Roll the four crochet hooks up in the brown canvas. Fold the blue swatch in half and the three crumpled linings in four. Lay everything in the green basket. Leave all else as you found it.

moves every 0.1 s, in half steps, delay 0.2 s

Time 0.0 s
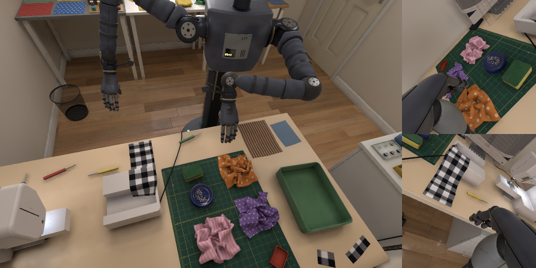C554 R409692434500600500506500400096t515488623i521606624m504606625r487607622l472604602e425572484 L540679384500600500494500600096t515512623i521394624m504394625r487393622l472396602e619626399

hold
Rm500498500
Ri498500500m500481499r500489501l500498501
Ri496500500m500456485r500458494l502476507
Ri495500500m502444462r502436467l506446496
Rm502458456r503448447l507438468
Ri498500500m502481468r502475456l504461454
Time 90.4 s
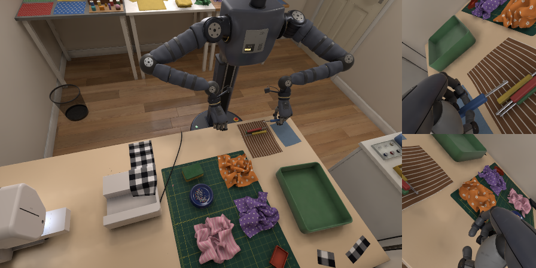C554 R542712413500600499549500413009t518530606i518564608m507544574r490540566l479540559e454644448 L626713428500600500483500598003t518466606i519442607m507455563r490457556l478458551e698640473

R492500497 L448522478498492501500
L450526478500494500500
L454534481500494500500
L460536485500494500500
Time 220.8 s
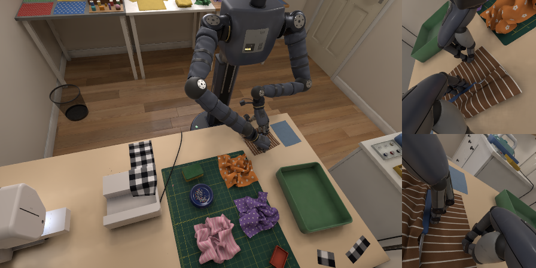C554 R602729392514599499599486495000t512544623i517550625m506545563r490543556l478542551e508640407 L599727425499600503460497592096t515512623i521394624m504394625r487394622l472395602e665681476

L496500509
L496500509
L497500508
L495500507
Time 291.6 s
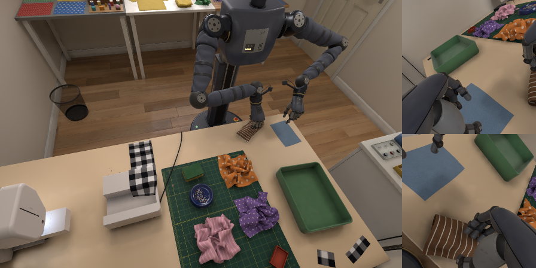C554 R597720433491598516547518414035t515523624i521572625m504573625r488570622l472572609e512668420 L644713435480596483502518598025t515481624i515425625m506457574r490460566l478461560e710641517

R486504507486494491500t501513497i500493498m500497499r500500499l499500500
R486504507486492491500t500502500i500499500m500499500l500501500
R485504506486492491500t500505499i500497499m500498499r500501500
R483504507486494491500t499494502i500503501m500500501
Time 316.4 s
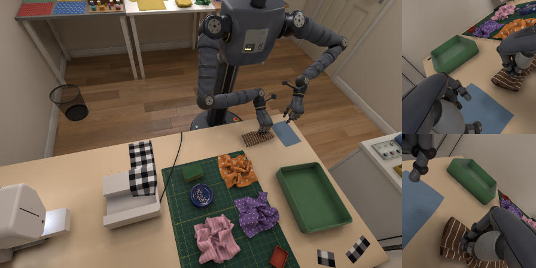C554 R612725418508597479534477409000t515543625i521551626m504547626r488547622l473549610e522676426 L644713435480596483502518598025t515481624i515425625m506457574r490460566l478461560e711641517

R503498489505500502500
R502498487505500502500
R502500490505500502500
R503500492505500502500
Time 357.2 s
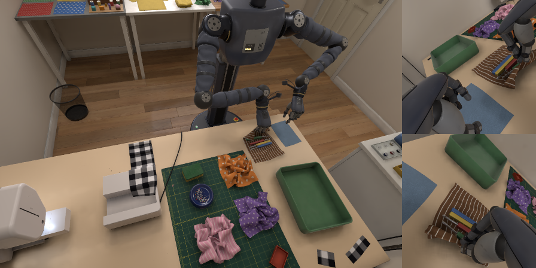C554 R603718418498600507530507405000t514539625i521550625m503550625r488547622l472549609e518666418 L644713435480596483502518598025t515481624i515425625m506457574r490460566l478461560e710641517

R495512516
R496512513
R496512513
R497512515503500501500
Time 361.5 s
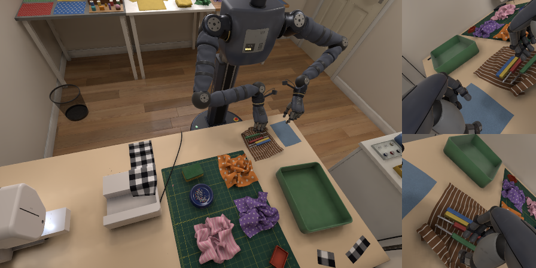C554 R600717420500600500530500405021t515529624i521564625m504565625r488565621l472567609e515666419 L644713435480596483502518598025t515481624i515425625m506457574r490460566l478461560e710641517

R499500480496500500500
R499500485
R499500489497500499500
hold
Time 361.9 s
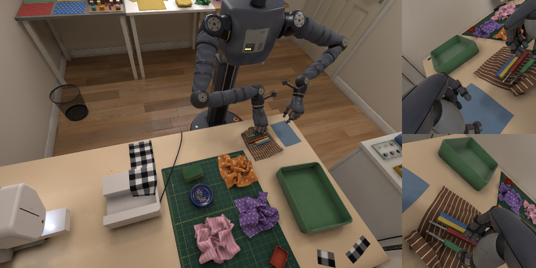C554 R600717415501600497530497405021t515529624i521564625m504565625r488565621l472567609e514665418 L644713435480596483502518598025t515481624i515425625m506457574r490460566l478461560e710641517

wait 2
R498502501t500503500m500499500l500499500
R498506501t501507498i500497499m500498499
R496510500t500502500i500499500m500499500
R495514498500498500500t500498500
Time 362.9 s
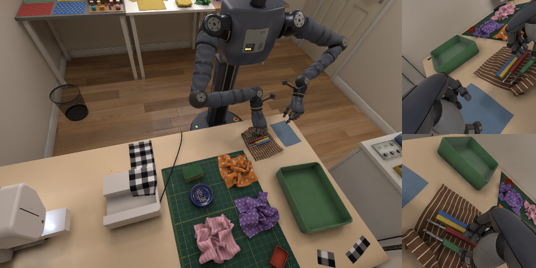C554 R599720415501600496531496405019t515530624i521564625m504564625r488565621l472566609e511666419 L644713435480596483502518598025t515481624i515425625m506457574r490460566l478461560e710641517

R497520499
R497520499
R498520501
R498516501
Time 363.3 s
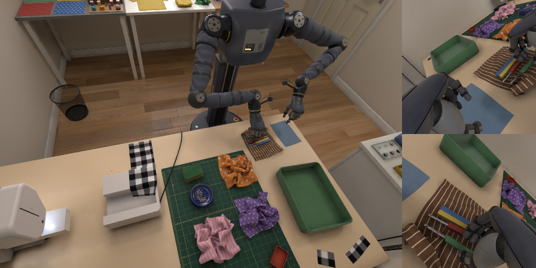C554 R598725414501600496533496406019t515529625i521564626m504564625r488565621l472566609e511667420 L644713435480596483502518598025t515481624i515425625m506457574r490460566l478461560e710641517

R500512500
R499508498
hold
hold
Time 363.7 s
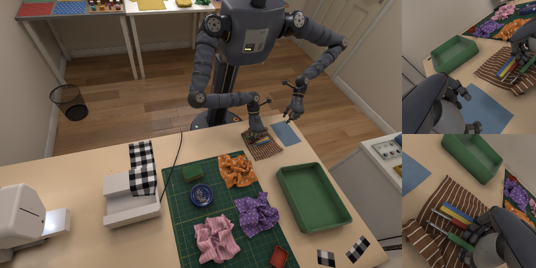C554 R597728414501600496533496406019t515529625i521563626m504563625r488565621l472566609e510668420 L644713435480596483502518598025t515481624i515425625m506457574r490460566l478461560e710641517

Rm500502501
hold
hold
R500500500
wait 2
Rt500505500i500495500m500496500r500496500l500495500
Rt500506500i500494500m500495500
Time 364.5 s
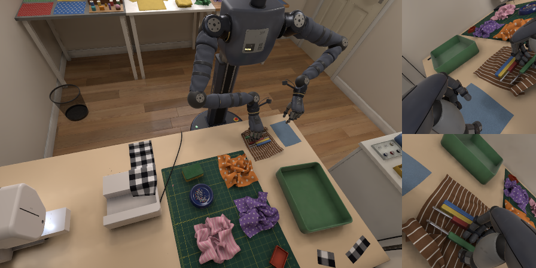C554 R597728414501600496532496406019t515529625i521563626m504564625r488565621l472566609e510668421 L644713436480596483502518598025t515481624i515425625m506457574r490460566l478461560e710641517

Rt500506500i500494500m500495500r500496500l500494500
Rt500506500i500494500m500495500r500496500l500494500
Rt500501500i500499500m500495500r500496500l500494500
Rt500507498i500495498m500498499r500491500l500494500
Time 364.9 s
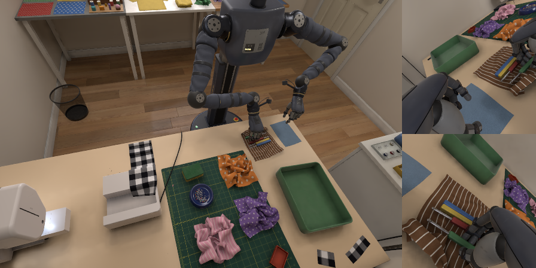C554 R597728414501600496532496406010t515534625i521558626m504559626r488560621l472559609e510668421 L644713435480596483502518598025t515481624i515425625m506457574r490460566l478461560e710641517

Rt501512496i500492497m500496498r500491500l500495500
hold
Rr500498499
Ri499493498r500497499
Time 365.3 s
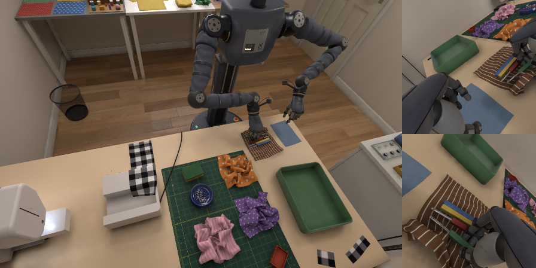C554 R597728414501600496533496406008t516534625i522558626m504556625r487553622l472553610e510668421 L644713435480596483502518598025t515481624i515425625m506457574r490460566l478461560e710641517

hold
Rr500498499
hold
hold
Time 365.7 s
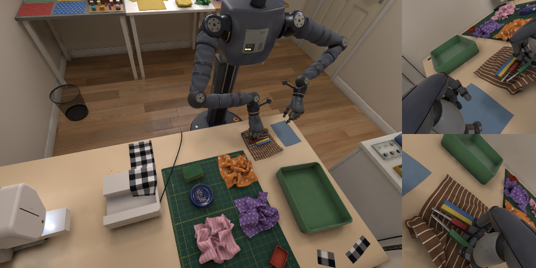C554 R597728414501600496533496406007t516534625i521558626m504556625r487552622l472552609e511668421 L644713436480596483502518598025t515481624i515425625m506457574r490460566l478461560e710641517

hold
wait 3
R500498500
R500496500
R500492500
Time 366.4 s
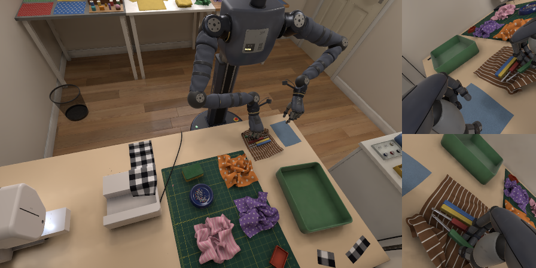C554 R597728414501600496533496406007t516534625i521558626m504556625r487553622l472552609e510668421 L644713436480596483502518598025t515481624i515425625m506457574r490460566l478461560e710641517

R500486500500498500500
R501482497500496500500
R503482496500494500500
R505484493500492500500
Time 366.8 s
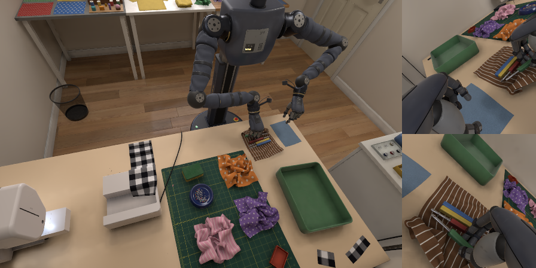C554 R597725414501600496534496406007t516534625i521558626m504556625r487553622l472552609e510667420 L644713435480596483502518598025t515481624i515425625m506457574r490460566l478461560e710641517

R505486488500490500500
R508490485500488500500
R508494485500486500500
R510498484500486500500
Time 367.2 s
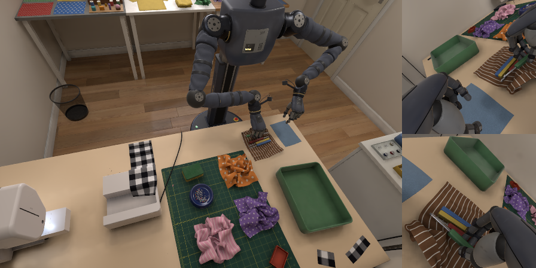C554 R599723412501600496541496409007t516534625i521558626m504556625r487553622l472552609e509664418 L644713435480596483502518598025t515481624i515425625m506457574r490460566l478461560e710641517

R509500482500488500500
R509500482502488499500
R510500484502490499500e500484491
R508500485499492498500e503486492
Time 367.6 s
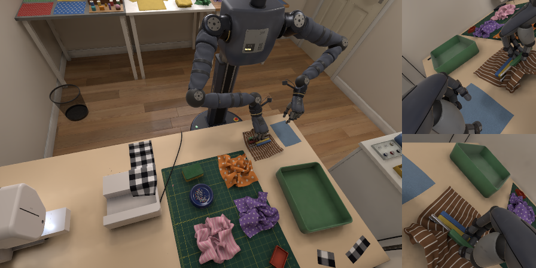C554 R601723408501600497549497413007t516534625i521558626m504556625r487553622l472552609e508662417 L644713435480596483502518598025t515481624i515425625m506457574r490460566l478461560e710641517

R507502487499492498500
R503502492500494500500
R503500496
R501500497
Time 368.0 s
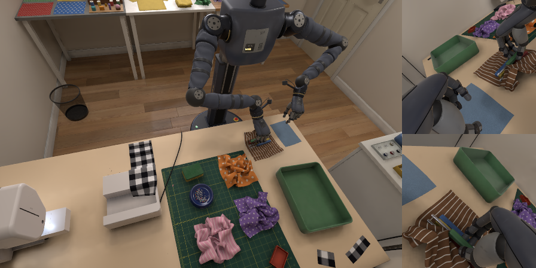C554 R602723405502600497554496416007t516534625i521558626m504556625r487553622l472552609e509660415 L644713435480596483502518598025t515481624i515425625m506457574r490460566l478461560e710641517

hold
R500500500
hold
hold
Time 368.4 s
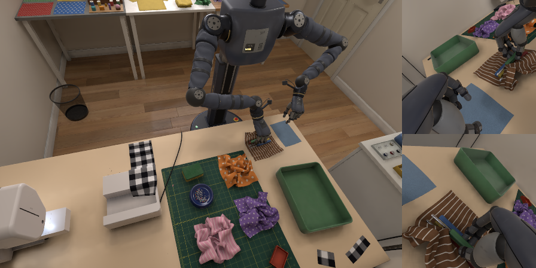C554 R602723405502600497554496416007t516534625i521558626m504556625r487553622l472552609e509659415 L644713435480596483502518598025t515481624i515425625m506457574r490460566l478461560e710641517

hold
hold
hold
R499500503
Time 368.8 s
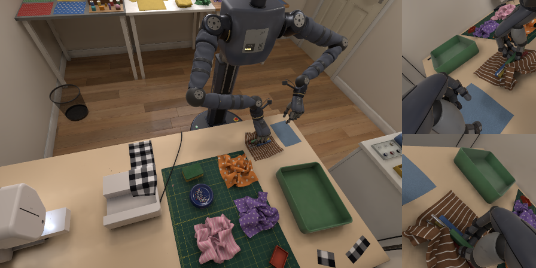C554 R602723405502600497554496416007t516534625i521558626m504556625r487553622l472552609e509660415 L644713435480596483502518598025t515481624i515425625m506457574r490460566l478461560e710641517

R498500505
R495500507
R494500510
R493500513
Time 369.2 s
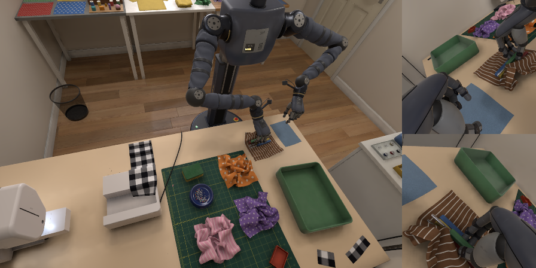C554 R602723406502600497554496416007t516534625i521558626m504556625r487553622l472552609e508660415 L644713435480596483502518598025t515481624i515425625m506457574r490460566l478461560e710641517

R494500514
R494500514
R492500515
R492500515
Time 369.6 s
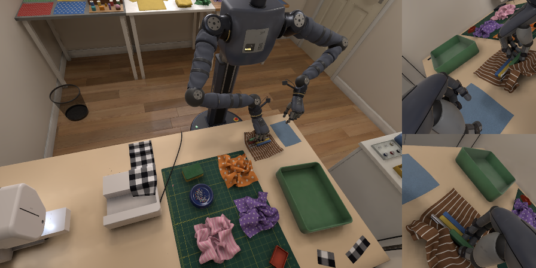C554 R601723409502600497554496416007t516534625i521558626m504556625r487553622l472552609e507661416 L644713435480596483502518598025t515481624i515425625m506457574r490460566l478461560e710641517

R494502514
R494506514
R496510513
R497512511
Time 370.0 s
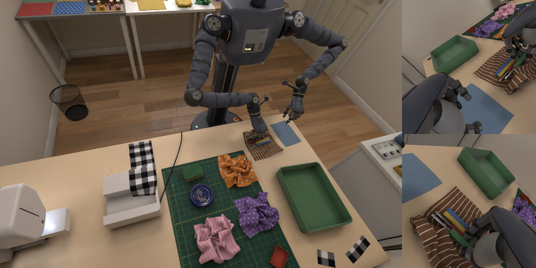C554 R599724412502600497554496416007t516534625i521558626m504556625r487553622l472552609e506662417 L644713435480596483502518598025t515481624i515425625m506457574r490460566l478461560e710641517

R497512508
R497514504
R498512501
R500508500
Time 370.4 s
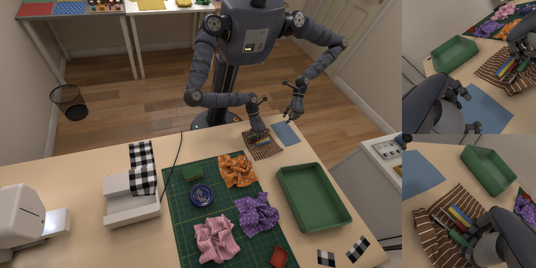C554 R599726414502600497554496416007t516534625i521558626m504556625r487553622l472552609e506664418 L644713435480596483502518598025t515481624i515425625m506457574r490460566l478461560e710641517

R501506502
hold
hold
hold
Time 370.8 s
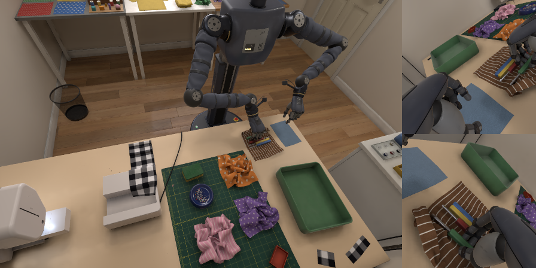C554 R599728414502600497554496416007t516534625i521558626m504556625r487553622l472552609e506664419 L644713435480596483502518598025t515481624i515425625m506457574r490460566l478461560e710641517

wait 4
Rt499508498i500495499m500500499r500501500l500503500
Rt499501499i500501499m500505500r500507500l500507500
Rt499496499i500505499m500508500r501506499l500510500
Rt499495500i500506499r501509500l500511500
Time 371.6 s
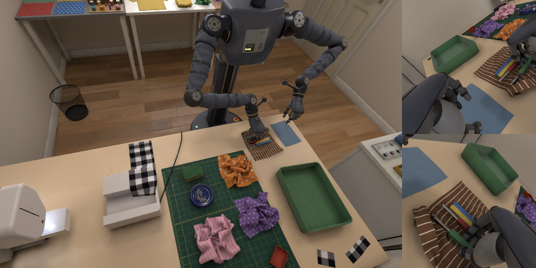C554 R599728414502600497554496416009t516534625i521559626m504558625r487555622l472555609e506664419 L644713435480596483502518598025t515481624i515425625m506457574r490460566l478461560e710641517

Rt499494499i500506499m500505500r500507500
Rt500497500i500503500l501505500
Rt500499500r500502500
Ri500499500
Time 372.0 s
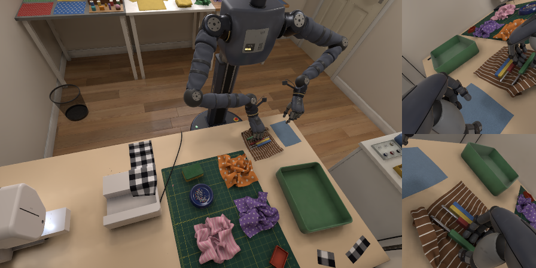C554 R599728414502600497554496416021t515529624i521565625m504564625r487564622l472566609e506664419 L644713435480596483502518598025t515481624i515425625m506457574r490460566l478461560e710641517

Ri500499500m500500501
hold
hold
hold
hold
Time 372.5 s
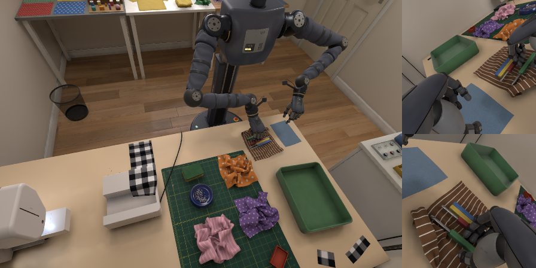C554 R599728414502600497554496416020t515529624i521564625m504564625r488565622l473567609e506664419 L644713435480596483502518598025t515481624i515425625m506457574r490460566l478461560e710641517

hold
R500500500497500499500
R500498500494502497500m501501500e500500500
R499498503490504494500
R499498503486506491500
R497498504481508490500m500499500
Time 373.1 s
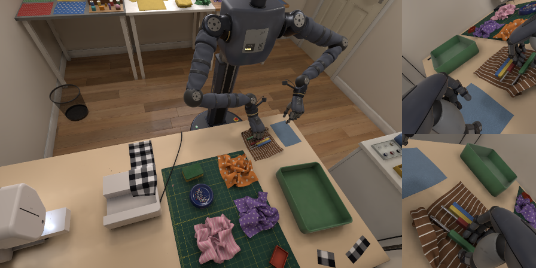C554 R599727414504600494553493416020t515529624i521564625m504565626r488565622l473567609e506665419 L644713435480596483502518598025t515481624i515425625m506457574r490460566l478461560e710641517

R496498505477510487500m499499500
R498498505477510487500
R498498505478512489500
R497498504478512489500e507522517
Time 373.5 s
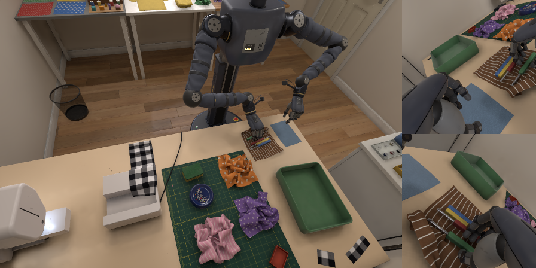C554 R598727414511597479547477415020t515529624i521564625m504564626r488565622l473567609e505670424 L644713435480596483502518598025t515481624i515425625m506457574r490460566l478461560e710641517

R496498502478512489500
R497498499482510491500
R499500498488508495500
R503500494495506498500
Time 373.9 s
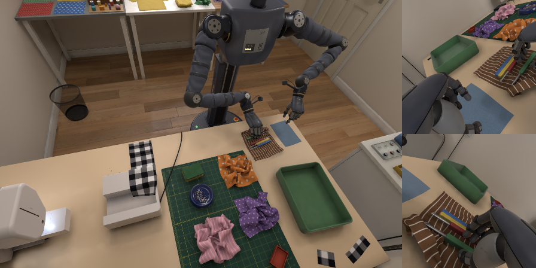C554 R598726414516592463537460416020t515529624i521564625m504564626r488565622l473567609e506674427 L644713435480596483502518598025t515481624i515425625m506457574r490460566l478461560e710641517

R504502491
R503500489500502500500
R503500489
R504500491500502500500
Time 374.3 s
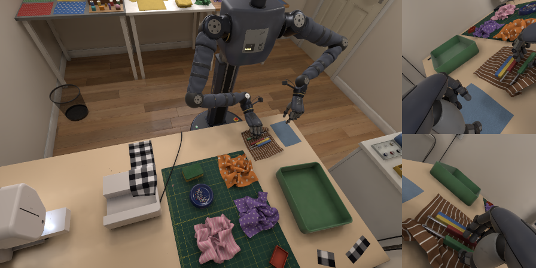C554 R599726412516590459533456416020t515529624i521564625m504564626r488565622l473567609e507675428 L644713435480596483502518598025t515481624i515425625m506457574r490460566l478461560e710641517

R503500492
R503500492
R503500492
R502500495
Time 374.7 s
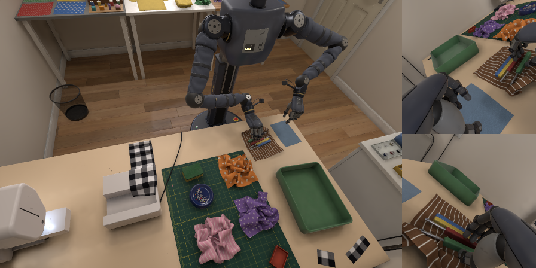C554 R599726410516590459532456416020t515529624i521564625m504564626r488565622l473567609e508675428 L644713435480596483502518598025t515481624i515425625m506457574r490460566l478461560e710641517

R501498497500502500500
hold
R500500500
hold
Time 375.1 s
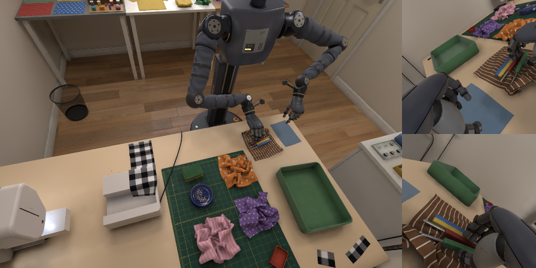C554 R600726409515590459532456416020t515529624i521564625m504564626r488565622l473567609e508675428 L644713435480596483502518598025t515481624i515425625m506457574r490460566l478461560e710641517

hold
hold
hold
hold
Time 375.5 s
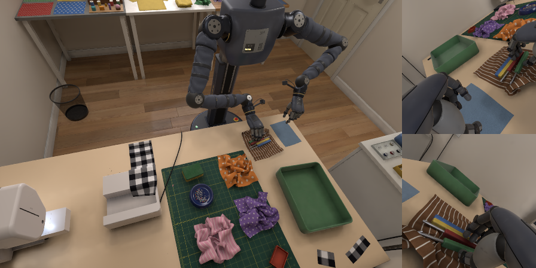C554 R600726409515590459532456416020t515529624i521564625m504564626r488565622l473567609e508675428 L644713435480596483502518598025t515481624i515425625m506457574r490460566l478461560e710641517

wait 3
Ri500501500m500501500r500501500l500501500
R500496500t500491500i500509500m500509500r500509500l500509500
R500492500503498501500t500483500i500517500m500517500r500515500l500516500
R498488501508496503500t500476500i500524500m500520500r500522500l499523499
R499486503511496503500t500481500m500519500r500516500l500518498e496484484
R499484503512496505500r500512500l500510498
R500488500513496507500
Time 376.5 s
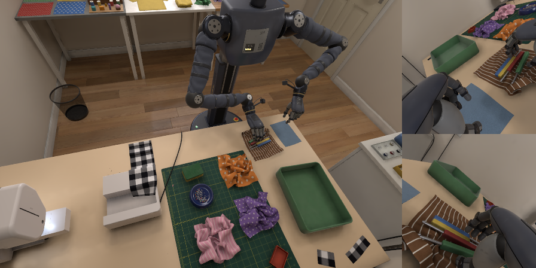C554 R600724410515592463534460415058t515510625i521585626m504582626r488583622l472587609e508673426 L644713435480596483502518598025t515481624i515425625m506457574r490460566l478461560e710641517

R504490498514494506500i500501500
R507492496514494506500
R511494494513494507500
R515496494513492507500
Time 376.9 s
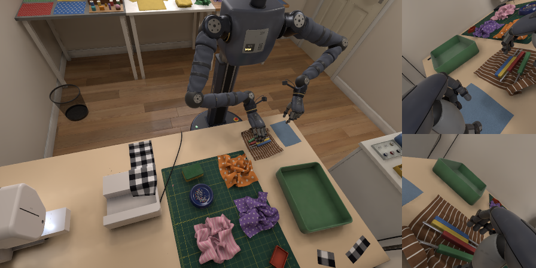C554 R600722410512595472538470413073t515503625i521590625m504591626r488591622l472593608e507670423 L644713436480596483502518598025t515481624i515425625m506457574r490460566l478461560e711641517

R517496493514492506500
R518496491514494506500
R518498491513494507500
R517498493513494507500
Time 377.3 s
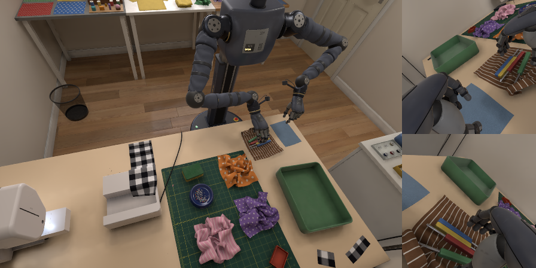C554 R603721409508598483544481412073t515503625i521591625m504591626r488591622l472593608e510667420 L644713435480596483502518598025t515481624i515425625m506457574r490460566l478461560e711641517

R515498494513494507500e517480485
R512500494513494507500
R511504494513494507500
R507508496512494505500
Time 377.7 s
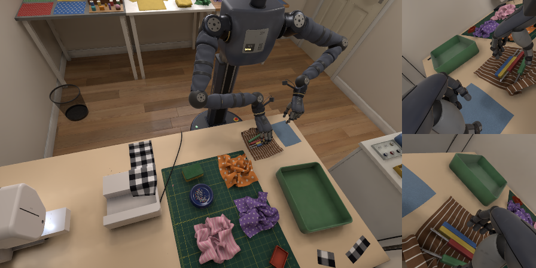C554 R606721408504600492549491413073t515503625i521591625m504591626r488591622l472593608e513664417 L644713435480596483502518598025t515481624i515425625m506457574r490460566l478461560e710641517

R505506497506496503500
R504506498504498503500
hold
hold
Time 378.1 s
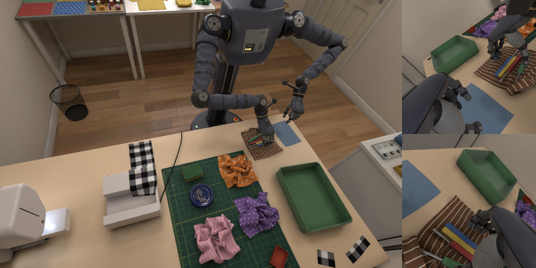C554 R608723407500600499552499415073t515503625i521591625m504591626r488591622l472593608e515663416 L644713435480596483502518598025t515481624i515425625m506457574r490460566l478461560e710641517

hold
R498502501
R498504501
R500506500
R500508500
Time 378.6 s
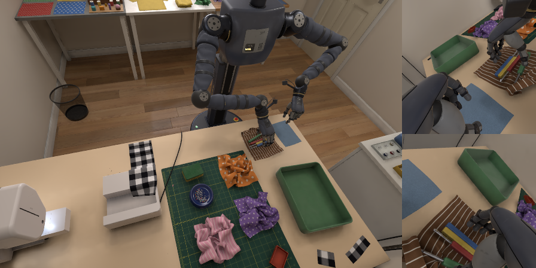C554 R608723407500600500552500415073t515503625i521591625m504591626r488591622l472593608e515663416 L644713435480596483502518598025t515481624i515425625m506457574r490460566l478461560e710641517

R500510500
R500510500
R500512500
R500512500
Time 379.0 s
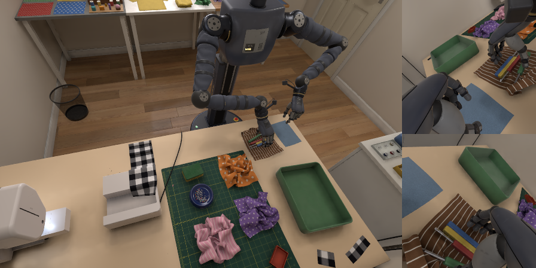C554 R608725407500600500552500415073t515503625i521591625m504591626r488591622l472593608e515664417 L644713435480596483502518598025t515481624i515425625m506457574r490460566l478461560e710641517

R500510500
R500508500
R500506500
R500504500
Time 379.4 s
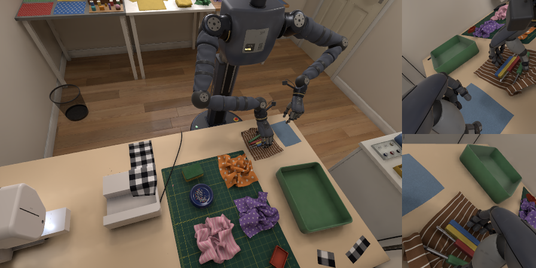C554 R608727407500600500552500415073t515503625i521591625m504591626r488591622l472593608e515665418 L644713435480596483502518598025t515481624i515425625m506457574r490460566l478461560e710641517

hold
hold
hold
hold
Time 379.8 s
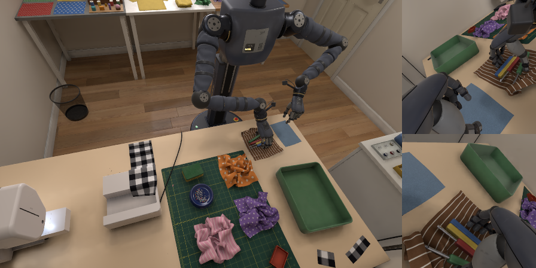C554 R608728407500600500552500415073t515503625i521591625m504591626r488591622l472593608e515665418 L644713435480596483502518598025t515481624i515425625m506457574r490460566l478461560e710641517

Ri500499500m500499500l500499500
Rt500504500i500495500m500495500r500496500l500495501
Rl500495501
Ri500495500m500495500r500496500l500497500
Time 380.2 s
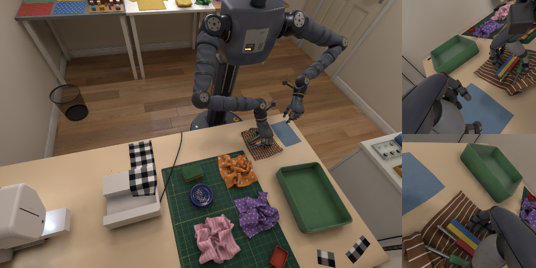C554 R608728407500600500552500415071t515503625i521589625m504590626r488590622l473589609e515665418 L644713435480596483502518598025t515481624i515425625m506457574r490460566l478461560e710641517

Rt500504500i500495500m500495500r500495500l499500499
Rt500504500i500495500m500495500l499502499
Ri500495500m500495500r500495500l499503498
Rt500504500i500495500m500495500r500495500l499503498
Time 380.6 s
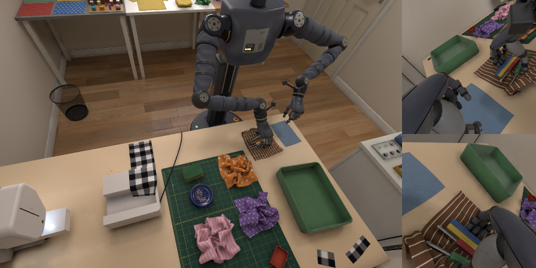C554 R608728407500600500552500415060t515508625i521582625m504583626r488584622l473582611e515665418 L644713435480596483502518598025t515481624i515425625m506457574r490460566l478461560e710641517

Rt500504500i500495500m500494500r500495500l499506498
Rt500504500i500495500m500494500r500495500l499508498
Rt500499500i500495500m500494500r500495500
Rt500499500i500495500m500494500r500495500
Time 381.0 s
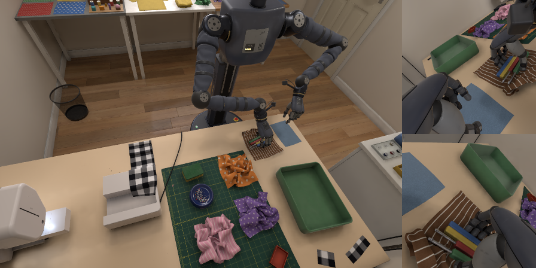C554 R608728407500600500552500415050t515511625i521577625m504576626r488579622l473585610e515665418 L644713435480596483502518598025t515481624i515425625m506457574r490460566l478461560e710641517

Ri500495500m500499500r500494500
Ri500495500r500494500
Ri500499500m500499499r500494500
Rt500506499i500498499m500497499r500494500
